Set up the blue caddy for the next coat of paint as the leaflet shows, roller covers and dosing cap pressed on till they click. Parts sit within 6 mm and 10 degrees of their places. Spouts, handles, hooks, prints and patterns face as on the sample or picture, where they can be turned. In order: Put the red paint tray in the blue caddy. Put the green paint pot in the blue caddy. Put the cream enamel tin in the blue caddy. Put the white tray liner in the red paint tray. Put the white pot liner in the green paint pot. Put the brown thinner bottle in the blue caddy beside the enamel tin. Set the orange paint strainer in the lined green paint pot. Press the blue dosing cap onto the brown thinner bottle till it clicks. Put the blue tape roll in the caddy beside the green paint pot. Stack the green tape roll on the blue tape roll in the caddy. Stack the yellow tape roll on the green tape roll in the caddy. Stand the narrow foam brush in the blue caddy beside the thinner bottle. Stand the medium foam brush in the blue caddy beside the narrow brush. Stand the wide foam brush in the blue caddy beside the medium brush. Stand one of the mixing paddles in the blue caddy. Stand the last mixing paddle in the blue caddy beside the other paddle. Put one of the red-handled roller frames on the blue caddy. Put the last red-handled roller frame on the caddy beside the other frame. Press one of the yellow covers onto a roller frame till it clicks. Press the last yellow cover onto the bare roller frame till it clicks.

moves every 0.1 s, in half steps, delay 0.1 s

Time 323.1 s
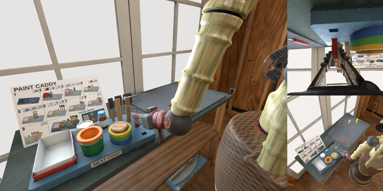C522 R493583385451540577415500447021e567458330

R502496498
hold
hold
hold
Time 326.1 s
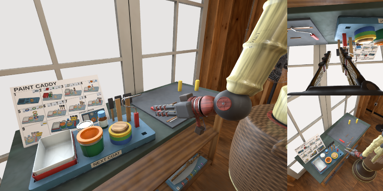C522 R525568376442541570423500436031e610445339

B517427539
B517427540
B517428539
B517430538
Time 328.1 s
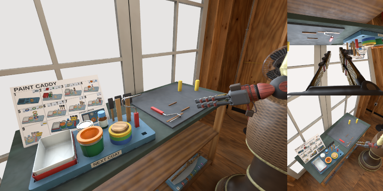C522 R570568391426541554441500419031e662445376

hold
hold
hold
R499498504505494497503
R494502509511486492500
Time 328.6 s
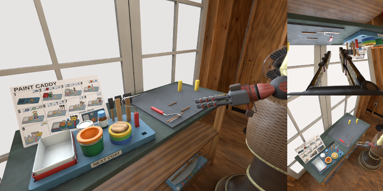C522 R570568391426541553441500419031e662445376

R487506515516480487500
R483506518519474482500
R481506518520472480500
R482506520520470480500
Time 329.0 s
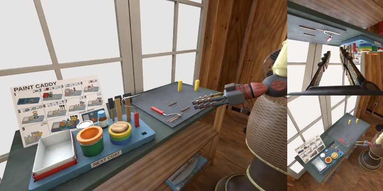C522 R566570394423544546457517411034e661444380

R482508520521472482500
R482508520523472481500
R481510518523472481500
R481508518521470482500
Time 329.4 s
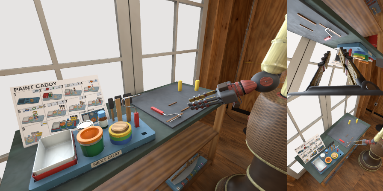C522 R561572398421549537479535409034e659444384

R482508520521472482500
R482506520522472479500
R481508518522474479500
R480508520522474479500
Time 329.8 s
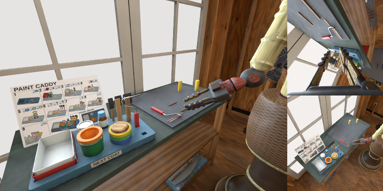C522 R557574402422555529503550413034e657442388

R482508520525476481500
R482506520527476480500
R481508518528478478500
R482508520528480478500
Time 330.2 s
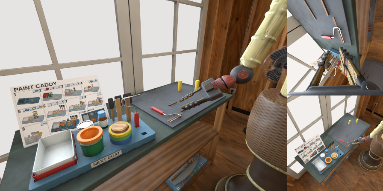C522 R553576405425561526522561424034e654442390

R482508520528482478500
R484508520528484478500
R484508520528484476500
R484508520528484476500
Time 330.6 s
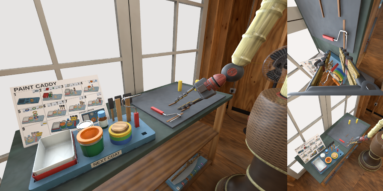C522 R549579410433568530544569443034e645440391

R484506520525482474500
R483506518525480474500
R483506518524480475500
R483508518524478475500
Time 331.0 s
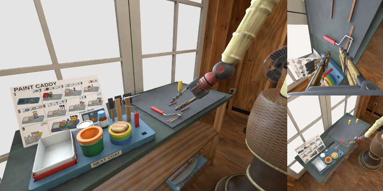C522 R545581413440573534561568459034e638438391

R484508520521478473500
R485508519521476473500
R485506519519476474500
R483506518519474474500
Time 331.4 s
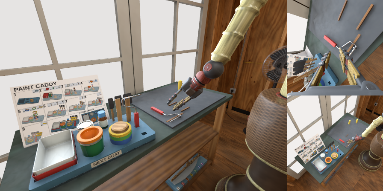C522 R541583417449578536577560480034e629437392

R483506518517474474500
R483508518515472474500
R484508520516472476500
R484508520514470477500
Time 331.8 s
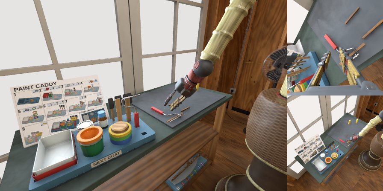C522 R537586421458583536590544504034e620437395

R483508518511468475500
R482506520511468475500
R484508520510468478500
R483508518508466478500
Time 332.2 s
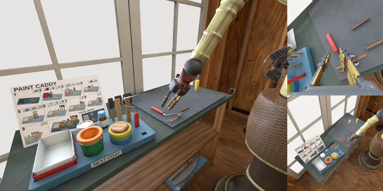C522 R533588425465587533593527526034e614439398

R482506520508466480500
R482506522508464480500
R482508520508464480500
R483508518510466480500
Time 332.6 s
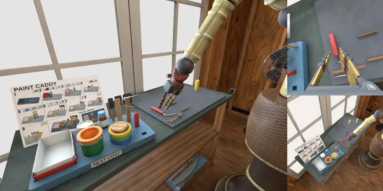C522 R528590429470591530586512549034e611441402

R485506515511472484500
R488504513510480488500
R496500509507488493500
R501498504504492497500
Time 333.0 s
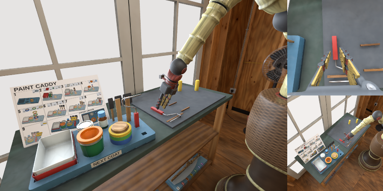C522 R525592432475592531579501561034e608445403

R502496502502496500500
hold
hold
hold
hold
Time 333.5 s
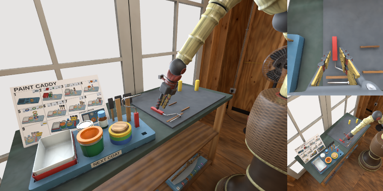C522 R525592432474591531578500563034e607445403

hold
R505506495500502500500
R508516488
R507528486500502500500
R506532491
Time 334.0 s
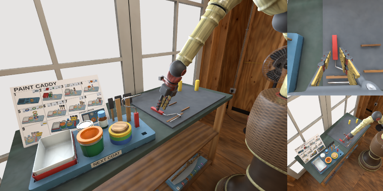C522 R526595430475591532578500562034e606447402

R507526495
R506516499
hold
hold
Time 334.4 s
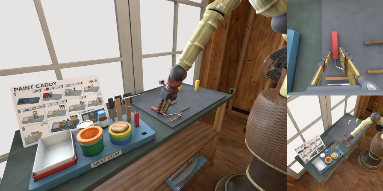C522 R526599430475591532579500562034e604449402

R502500500500502500466
hold
hold
hold
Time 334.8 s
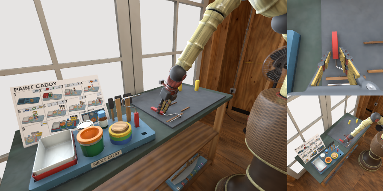C522 R526599430476592532579500561034e604449402

hold
hold
hold
hold
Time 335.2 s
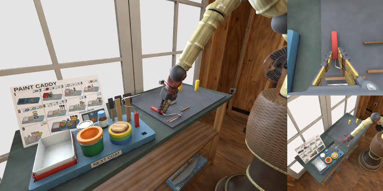C522 R526599430476592532579499561021e604449402

hold
hold
hold
hold
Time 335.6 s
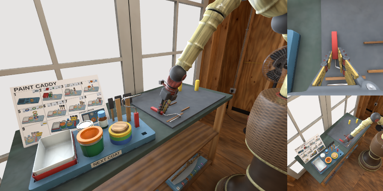C522 R526599430476592532579500561021e603449402

R504478499
R501454496
R495416483
R491394465501502504500
R480390441498510511500
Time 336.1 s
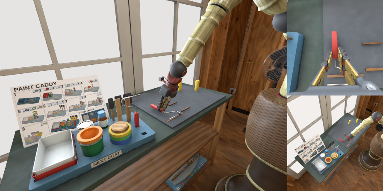C522 R526592429475591532579500561021e607445401

R475408425497516515500
R468436423494524522500
R469460429491528528500
R476478440489534529500
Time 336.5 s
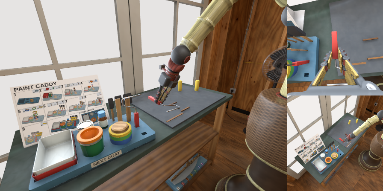C522 R519573414468589534586512550021e616436391

R482486449489536525500
R485492456488538521500
R488494462486540521500
R489496465486540521500
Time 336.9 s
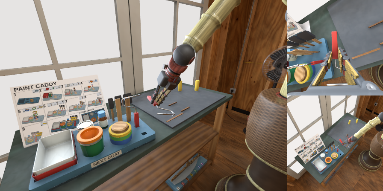C522 R515571404463585536592529526021e615437385

R492496469488540521500
R490496471488540521500
R493496473488540521500
R493496477488540521500
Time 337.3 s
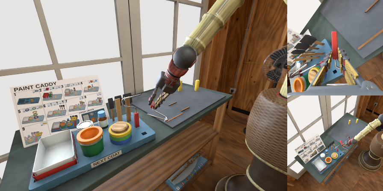C522 R513571399461584539591542500021e614439382

R494494479488540523500
R494494479488538523500
R496494480488538523500
R496496482488538523500
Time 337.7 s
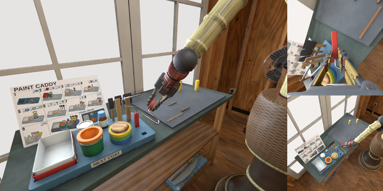C522 R511571394460581543580554473021e612441378

R496496482489538525500
R495496483489538525500
R496494482489538525500
R497496484487536527500
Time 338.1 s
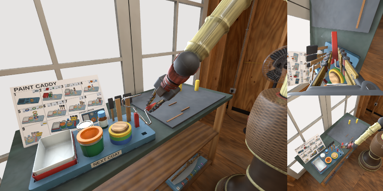C522 R509571390460578548557563447021e611444374

R497496484487536527500
R497496486487536527500
R497494486487536527500
R497494486487534529500
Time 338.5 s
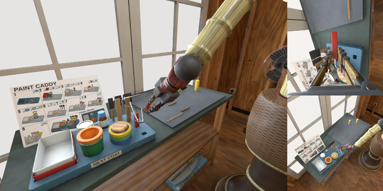C522 R508571387458574552529566430021e610446370

R497494486487534529500
R500496488489534529500
R497496486488534531500
R498496488488532531500
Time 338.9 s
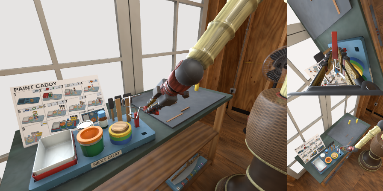C522 R506571385457570557498562422021e609449367

R498496488488532531500
R500496490486530531500
R500496488486530533500
R500494490486530533500
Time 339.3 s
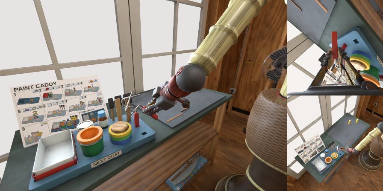C522 R505571383455566560468551420021e608451364

R498494488486530533500
R498494490486530533500
R498496490487528535500
R500496490487528535500
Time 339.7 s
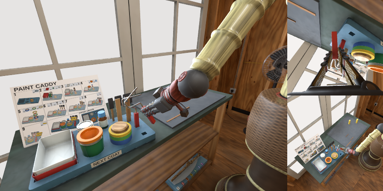C522 R504571380454561564442534426021e607454362

R500496490485526536500
R500496490485526536500
R498494492485524536500
R498494492486522533500
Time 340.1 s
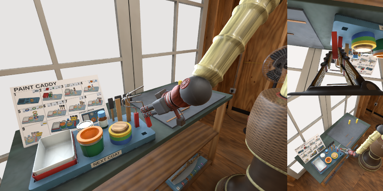C522 R503571378451556567424510436021e606457359

R501496494489520529500
R503496493492514520500
R501494496495508513500
Re482504491
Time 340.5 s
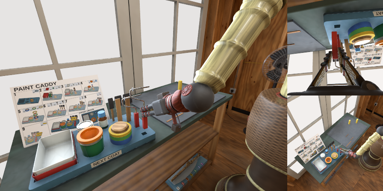C522 R503571377450552570416492446021e606459357

hold
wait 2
R504496499
R504496499500502502500
hold
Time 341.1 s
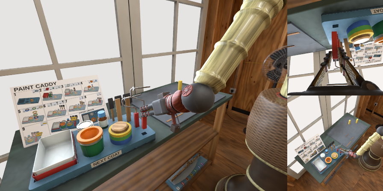C522 R503571377450551569416490447021e606459357

hold
hold
R502498491
R502498481
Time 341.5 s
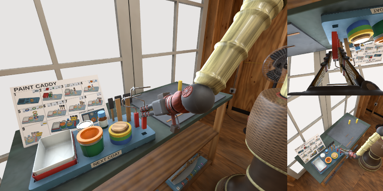C522 R503571377450551570416489447021e606459357

R502498479
R503498483500500500500
hold
hold
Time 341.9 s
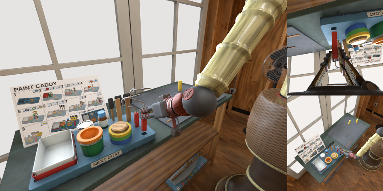C522 R503571373450551570416490448021e606460355

hold
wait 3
R504498497
R505502497
R505504495
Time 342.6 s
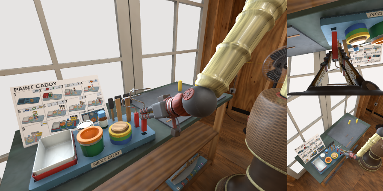C522 R503572373450551570416490447021e606461355

R505506495500498500500
R505506495
R504504499
R501500504
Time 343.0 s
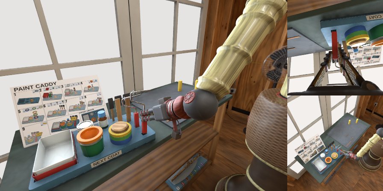C522 R503574372450551570416490447021e605462354

R499500506
R501500506
R503500505
R503498505
